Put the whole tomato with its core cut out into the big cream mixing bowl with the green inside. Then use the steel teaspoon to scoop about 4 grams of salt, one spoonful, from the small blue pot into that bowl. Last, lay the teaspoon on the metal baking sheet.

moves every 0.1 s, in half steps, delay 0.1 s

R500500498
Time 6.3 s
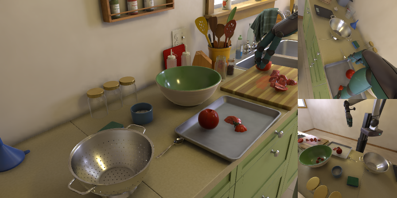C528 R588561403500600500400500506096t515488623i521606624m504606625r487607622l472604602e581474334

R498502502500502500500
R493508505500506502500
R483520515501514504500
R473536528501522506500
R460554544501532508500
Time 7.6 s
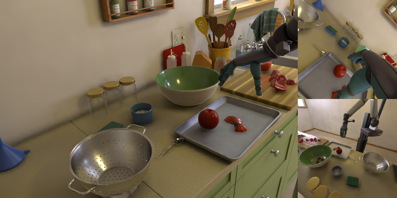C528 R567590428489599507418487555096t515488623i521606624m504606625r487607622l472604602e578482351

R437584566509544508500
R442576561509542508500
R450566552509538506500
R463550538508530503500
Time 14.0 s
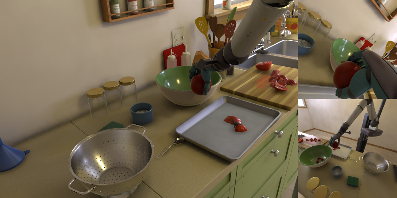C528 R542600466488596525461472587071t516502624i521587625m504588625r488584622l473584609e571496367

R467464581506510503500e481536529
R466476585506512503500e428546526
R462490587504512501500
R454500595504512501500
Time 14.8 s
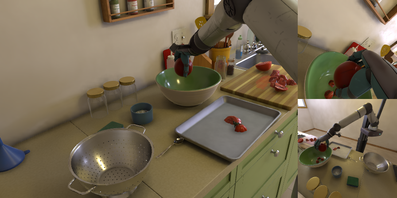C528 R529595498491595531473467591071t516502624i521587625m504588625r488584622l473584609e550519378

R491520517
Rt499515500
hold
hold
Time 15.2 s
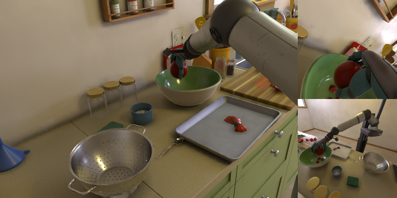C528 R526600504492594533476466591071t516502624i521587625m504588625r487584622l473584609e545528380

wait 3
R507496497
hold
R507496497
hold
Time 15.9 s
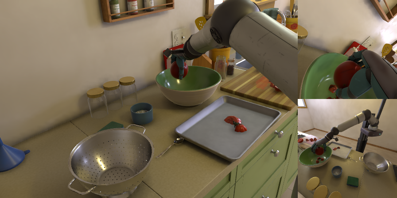C528 R527600504492594533477466591071t516502624i521587625m504588625r487584622l473584609e546528380

hold
R502506498
R502520500
R501546504
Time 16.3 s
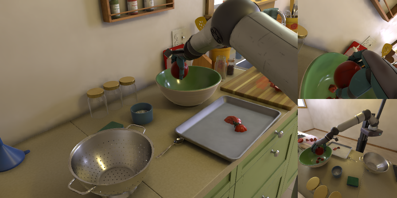C528 R527601504492594533476466591071t516502624i521587625m504588625r487584622l473584609e546529380

R499566506
R499586508
R499592508
R499586506
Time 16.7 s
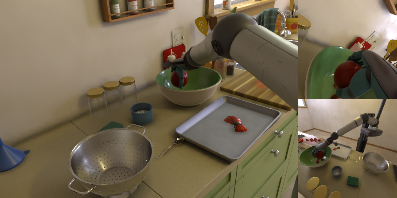C528 R527616506492594533476466591071t516502624i521587625m504588625r487584622l473584609e548540384

R499574504
R502556502
R500542498
R500528498
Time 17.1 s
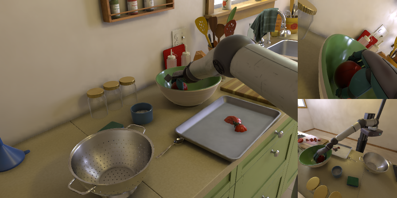C528 R526627507492594533476466591071t516502624i521587625m504588625r487584622l473584609e549549386

R501520496
R502510498
R503504496
hold
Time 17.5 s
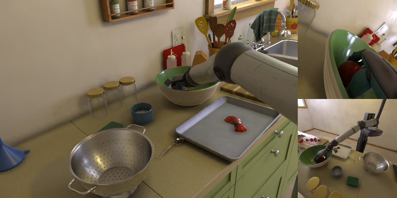C528 R526631507492594533476466591071t515502624i521587625m504588625r487584622l473584609e550553387

hold
R501500496
Rt500509501i500497501m500499500r500501500l500504500
Rt500499501i500505501m500506500r500509500l499511498
Rt500493500i500510500m500510500r500514500l500513496
Rt501491500i500510500m500508500r500512499
Rt501489499i500507499m500506499l500505498
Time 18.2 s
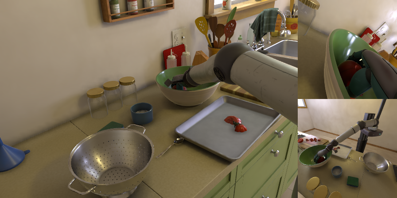C528 R526631507492594533476466591076t514503625i521593626m504595626r487593622l472595607e550553387

Rt502489499i500502500m500502500
Rt503489498
Rt504489498m500499500
R501494494t505489498
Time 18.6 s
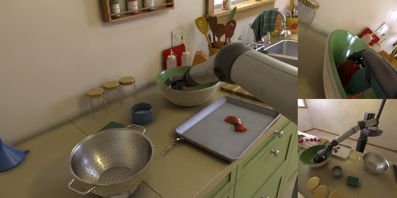C528 R526631507492594533476466591087t512498625i521600626m504600625r487600621l472598606e550553387

R501482494t506489498
R501462492
R502444490t505493498
R504418489t502499499e486432487
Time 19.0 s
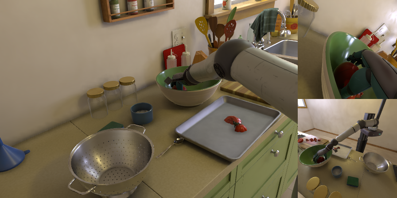C528 R526628507492594533476466591094t516490624i521599626m504599625r487600621l472599605e550550386

R506404487t498505501
R507402483t497507501
R507414483t497505501
R505436485
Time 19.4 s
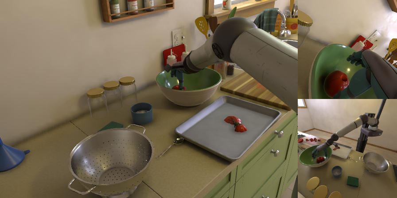C528 R526613505492594533476466591092t516492624i521599626m504599625r487600621l472599605e548537384

R504456489
hold
R505490497
hold
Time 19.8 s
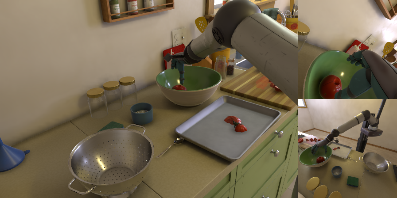C528 R527604503492594533476466591090t515494624i521599626m504599625r487600621l472599605e547529381

R502496498
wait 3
R501498496
R499498496
hold
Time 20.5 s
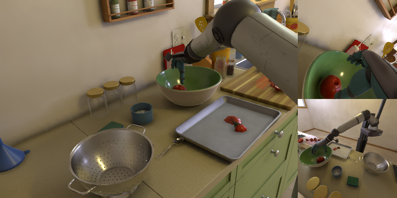C528 R527604503492594533476466591090t515494624i521599626m504599625r487600621l472599605e547529381

hold
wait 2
Ri499501499m500494500r500498501
Rt500498500i497503499m500473493r500480499l501493503
Rt500495499i495505498m501451472r501451482l503468502
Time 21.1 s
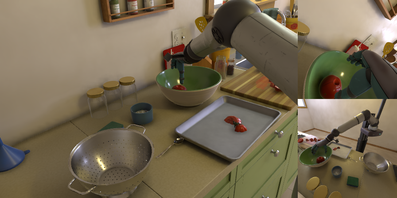C528 R527604503492594533476466591088t515494624i520600625m504595625r487598622l472598606e547529381

Rt500494499i495505499m502455457r502445456l507443482
Ri497503499m501474460r502465450l506451457
Rm500493478r501489464l503476455
Rm501498493l501497474
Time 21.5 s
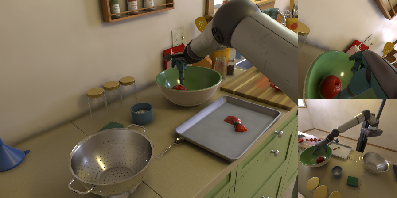C528 R527604503492594533476466591072t515488623i516605624m505545584r489540581l478541588e547529381

Rm501500496l500501490
Rr501500499l500501497
Rm500500498l500500498
hold
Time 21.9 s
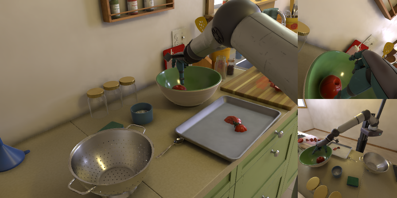C528 R527604503492594533476466591072t515488623i515605624m506543574r490540566l478539560e547529381

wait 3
R501488494t500502501i500496501
R500476488500498500500t500512501i500483498
R497458471498494500500i500483497
R497448451496490499500t500513501i500485491
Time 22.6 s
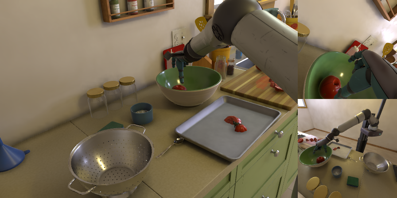C528 R526602502492594533476466591060t515493624i515593624m506543574r490540566l478539560e547528380

R494454422494486499500i501487485
R490470397492484499500t500503497i501489487e542400461
R487494394492484499500t500506493i501490493e557414468
R487510402494486497500t501511485i501491498e565438479
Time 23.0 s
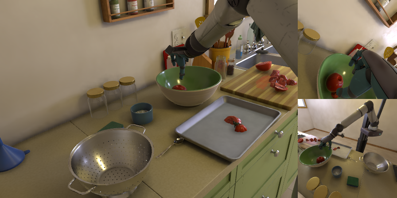C528 R524595488490595529468469590040t515504624i516576608m506543574r490540566l478539560e552512375

R489522415494488497500t501511484i501495500e567458490
R490526421494490497500t501510488i501497500e508470479
R492524430496490499500t501509495i500499500e463478471
R489524435498490500500t500506499i500497499e443484467
